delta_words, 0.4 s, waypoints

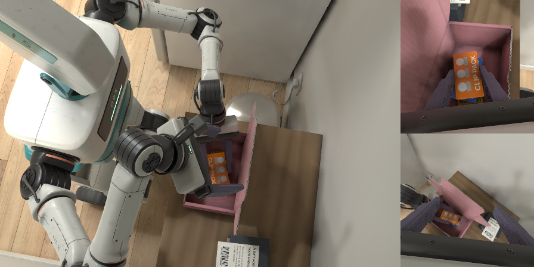R 56 848 172, 58 81 12, 34 -10 -94, 120. L 57 1200 214, 10 76 -64, -99 0 -14, 54. Base. Camera 1262, 1 97 26, 100 -1 0

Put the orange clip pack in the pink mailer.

L down 6 open 11 B500500500
